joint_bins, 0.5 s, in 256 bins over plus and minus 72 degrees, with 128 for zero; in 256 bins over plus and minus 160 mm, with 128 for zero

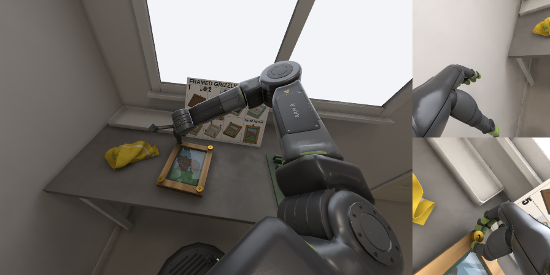R joints 112 43 -127 107 -128 61 -81, 542 -237 50, 0 0 -100, 94 -33 0, 20, tips 15 28 124, 24 62 126, 7 63 126, -10 40 66, -22 40 59. L joints 59 119 -19 124 114 -75 21, 298 407 348, 0 0 -100, -100 0 0, 96, tips 15 12 123, 21 -106 124, 4 -106 125, -13 -107 122, -28 -104 102. Torso joints 230. Base. Head -36 41. Camera 109 -49 540, 55 -45 -71, -59 -81 6

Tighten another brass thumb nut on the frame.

118 106 140 106 156 175 183 8 129 137 127 128 127 126 128 123 127 128 128 126 129 129 125 128 128 128 128 128 128 128 255 128 128 128 128 128 128 128 128 128 128 128 128 128 128 128 128 128 128 128 128 128
